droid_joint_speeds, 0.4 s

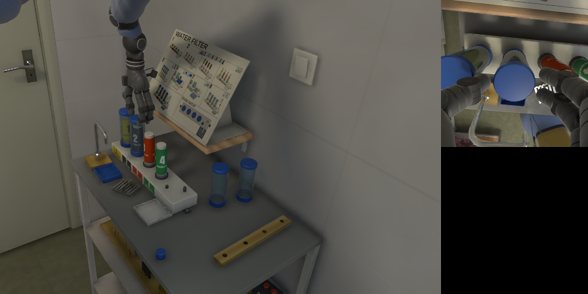R joints 101 6 -136 74 -50 22 -81, 904 -25 210, 0 0 -100, -46 -89 0, 62, tips 0 -43 177, 15 41 178, -15 41 178. Torso joints 917. Base. Camera -124 -708 814, 81 28 -51, 37 -92 8

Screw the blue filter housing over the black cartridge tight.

[0.07, -0.09, -0.23, 0.02, 0.25, 0.11, -1.03, 0.61, 0.000, 0.007, 0.000, 0.000, -0.004, 0.000, 0.000, -0.007, 0.000, 0.000, 0.000, 0.000, 0.000]
